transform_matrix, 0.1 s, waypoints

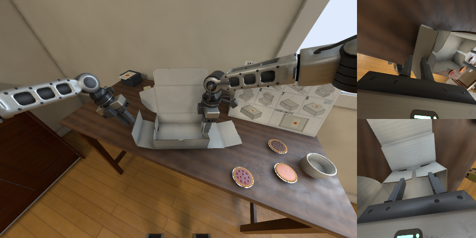R 480 -122 87, -2 0 -100, -100 -2 2, 59. L 482 216 105, 0 -43 -90, 2 -90 43, 21. Base. Head 0 46. Camera 119 1 494, 70 0 -72, 0 -100 0
right matrix: 0.019 -1.000 -0.023 0.480 -1.000 -0.020 0.003 -0.122 -0.004 0.023 -1.000 0.087; gripper: 0.059
left matrix: 1.000 0.020 0.003 0.482 0.019 -0.900 -0.435 0.216 -0.006 0.435 -0.901 0.105; gripper: 0.021
base: 0.000 0.000 0.000
head: 0.000 0.799

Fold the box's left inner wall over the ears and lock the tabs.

right matrix: 0.019 -0.999 -0.036 0.481 -1.000 -0.019 0.001 -0.123 -0.002 0.036 -0.999 0.079; gripper: 0.060
left matrix: 1.000 0.025 0.010 0.483 0.027 -0.927 -0.375 0.204 0.000 0.375 -0.927 0.102; gripper: 0.037
head: 0.008 0.795
